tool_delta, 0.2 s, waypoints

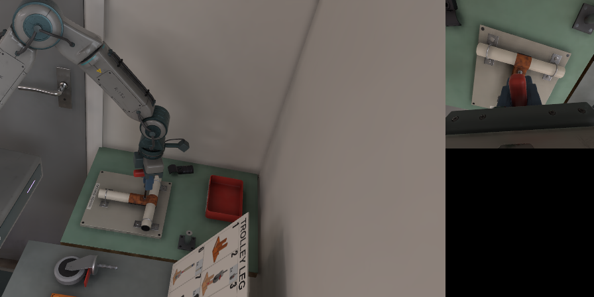R -42 938 894, 0 100 0, 31 0 -95, 17. Base. Camera 1041, 12 65 75, 98 -19 0

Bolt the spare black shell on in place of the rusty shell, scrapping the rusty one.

R499499501500500464483 B500500500
